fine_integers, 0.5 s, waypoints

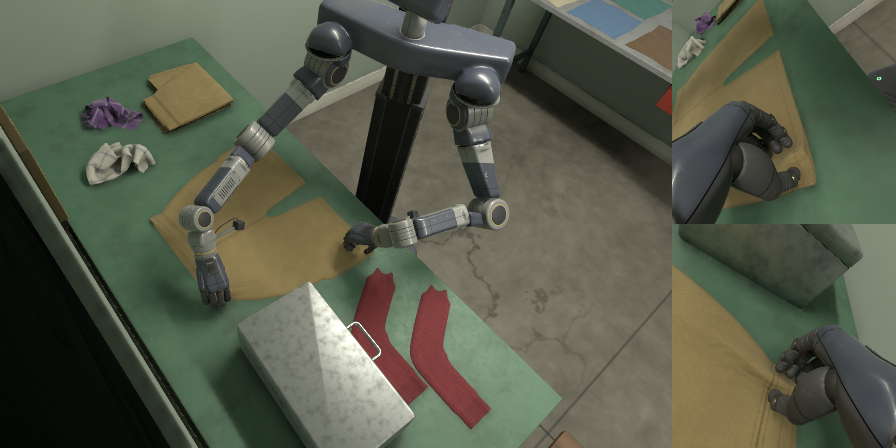R 677 -259 816, 1 0 -100, 72 69 1, 22, tips 16 30 123, 21 66 125, 4 67 125, -12 66 122, -28 68 109. L 371 52 816, 0 -1 -100, 37 93 -1, 25, tips 15 -28 124, 21 -68 126, 4 -69 125, -12 -66 122, -28 -68 109. Base. Camera 1205 152 2041, -58 -13 -80, -35 93 10
67711,-25865,81572,12265,28868,73,2221,1552,2959,12316,2079,6629,12492,408,6732,12455,-1218,6556,12161,-2794,6765,10935,37132,5159,81593,5863,30850,-171,2526,1507,-2791,12402,2078,-6779,12555,389,-6855,12532,-1218,-6602,12154,-2768,-6754,10946,0,0,0

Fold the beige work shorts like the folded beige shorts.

67601,-25918,81136,12285,28927,-14,387,1648,4176,12078,2076,5813,12352,408,6316,12391,-1218,6128,12165,-2703,6330,10937,37144,5248,81236,5889,30868,-61,984,1599,-3853,12112,2066,-6141,12379,387,-6509,12427,-1219,-6197,12155,-2768,-6454,10946,-2,1,0
